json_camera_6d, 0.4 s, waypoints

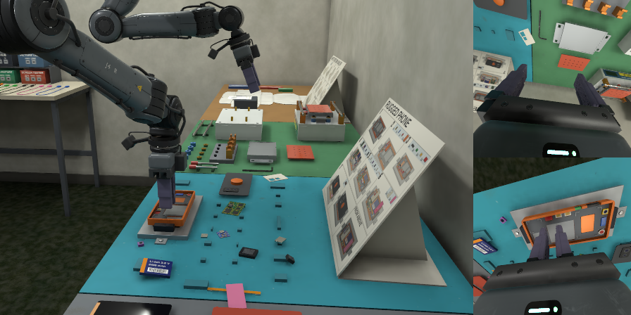R -158 99 989, 0 95 31, 11 -31 95, 18. L 55 -220 1323, 34 90 27, 7 -31 95, 94. Base. Camera 458, 1 -95 -31
{"right": {"position": [-0.158, 0.099, 0.989], "rotation": [-0.994, -0.038, 0.101, 0.107, -0.309, 0.945], "gripper": 0.018}, "left": {"position": [0.055, -0.220, 1.323], "rotation": [-0.939, 0.300, 0.170, 0.073, -0.309, 0.948], "gripper": 0.094}, "base": [0.000, 0.000, 0.000]}

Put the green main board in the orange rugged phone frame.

{"right": {"position": [-0.010, 0.083, 1.038], "rotation": [-0.954, -0.091, 0.285, 0.297, -0.398, 0.868], "gripper": 0.018}, "left": {"position": [0.055, -0.220, 1.324], "rotation": [-0.939, 0.300, 0.170, 0.073, -0.309, 0.948], "gripper": 0.094}, "base": [0.000, 0.000, 0.000]}
